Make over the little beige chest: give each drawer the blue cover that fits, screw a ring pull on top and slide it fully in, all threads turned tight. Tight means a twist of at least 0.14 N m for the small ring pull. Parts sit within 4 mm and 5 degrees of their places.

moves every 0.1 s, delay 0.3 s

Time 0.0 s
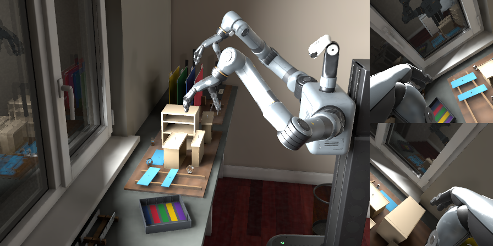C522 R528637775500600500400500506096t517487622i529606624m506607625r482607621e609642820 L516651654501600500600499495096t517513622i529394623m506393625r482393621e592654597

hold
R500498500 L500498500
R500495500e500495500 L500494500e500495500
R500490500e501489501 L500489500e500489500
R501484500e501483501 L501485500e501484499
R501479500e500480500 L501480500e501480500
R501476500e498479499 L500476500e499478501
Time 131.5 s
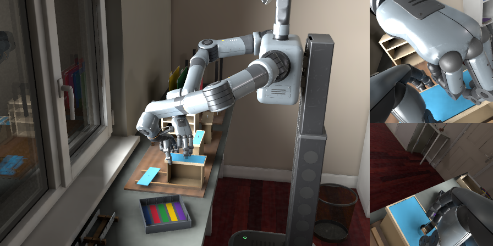C522 R500705673500600501528501404036t517521623i526573625m506573624r487540566e527624768 L486714674530595494480500402071t517497624i527410625m506410625r486457557e528626611

R501500501500487500500 Li500521499m498519497
Li500521499m498519497
R500500500500499501500 Li500521499m498519497
Li500521499m498519497
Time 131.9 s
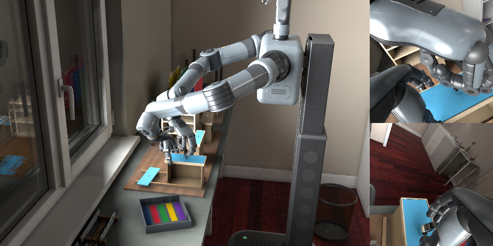C522 R500705672501600500567500426036t517521623i526573625m506573624r487540566e530631756 L486714673530595494480500402071t517497624i527410625m506410625r486457557e528626611

Li500521499m498519497
Rt500502500i500497500m500497500 Li500521499m498519497
Rt500504500i499495500m500495500 Lt503459494i500521499m498519497
R500499501t500504500i499495500 Li500521499m498519497
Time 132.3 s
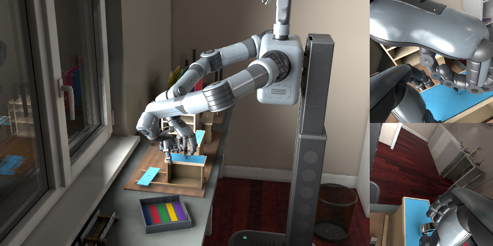C522 R500705672500600500568500427036t517521623i526573625m506573624r487540566e530631756 L486714673530595494480500402071t517497624i527410625m506410625r486457557e528626611

Rt500504500i499494500m500495500 Li500521499m498519497
Rt500504500i499494500m500495500 Li500521499m498519497
Ri499494500m500495500 Li500521499m498520497
Rt500503500i499494500m500501500 Li500521499m498520497
Rt500504500i499494500m500501500 Li500521499m498520497
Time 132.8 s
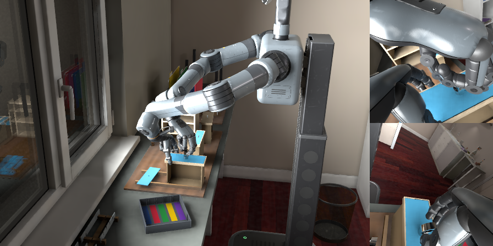C522 R500705673500600500568500427025t517525623i525567625m506568625r487540566e530631756 L486714673530595494480500402071t517497624i527410625m506410625r486457557e528626611

Ri499494499 Li500521499m498520497
Rt500504500i499494500 Li500521499m498520497
Rt500499500i499494500 Li500521499m498520497
Ri500495500 Lt504459494i500521499m498520497
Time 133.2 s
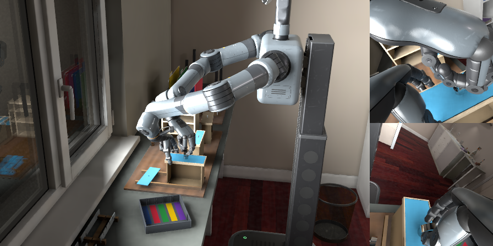C522 R500705672500600500568500427019t517529623i525560625m506567625r487540566e530631756 L486714673530595494480500402071t517497624i527410625m506410625r486457557e528626611

Rt501509498i500496498m500494498r500500499 Li500521499m498520497
Rt502518495i500493496m500491497r500500497 Li500521499m498520497
Rt502518495 Li500521499m498520497
Rt503518494i499492496m500490496r500500497 Li500521499m498520497
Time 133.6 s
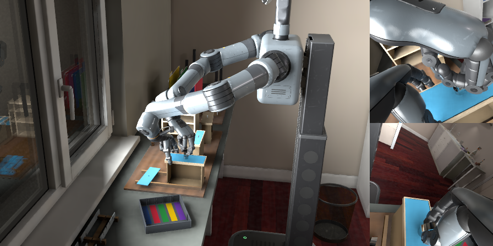C522 R500705672500600500568500427015t517529624i524554625m506568625r487540566e530631756 L486714673530595494480500402071t517497624i527410625m506410625r486457557e528626611

Rt505519493i499491496m500489496r500500497 Li500521499m498520497
Rt506521491i499490495m500488495r500500497 Li500521499m498520497
Rt507523490i499489495m500488495r500500497 Li500522499m498520497
R501499500501502500500t507524489i499487494m500488495r500500497 Li500522499m498519497
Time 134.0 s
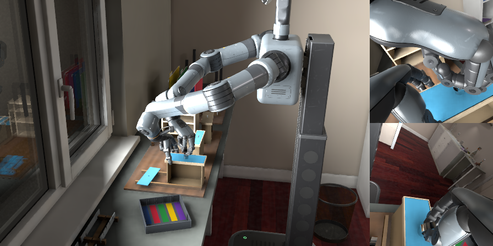C522 R500705672500600500568500427007t514535622i524552623m506565624r487540563e530631756 L486714674530595494480500402071t517497624i527410625m506410625r486457557e528626611

R501499500501508500500e497494508 Li500522499m498519497
R500498500500515500500t507524489i499486494m500488496r500501498 Li500522499m498519497
R500498501500519500500t508525489 Lt501459494i500522499m498519497
R501498501500520500500 Li500522499m498520497
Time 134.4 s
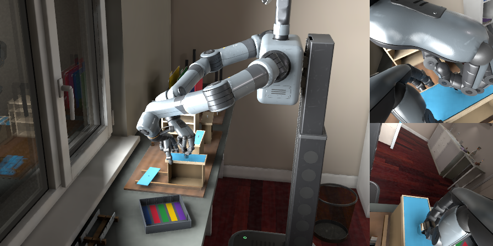C522 R500705672500600500568500426001t514539621i524550623m506562622r487540559e530631756 L486714674530595494481500402071t519497624i528410625m506410625r486457557e528625611

R501498501501520500500t510525489m500488495r500501499 Li500522499m498520497
R501498501501519500500e496485515 Li500522499m498520497
R501499500500515500500t513525489r500501499 Li500522499m498520497
R500500500500499500500 L500500500i500522499m498520497
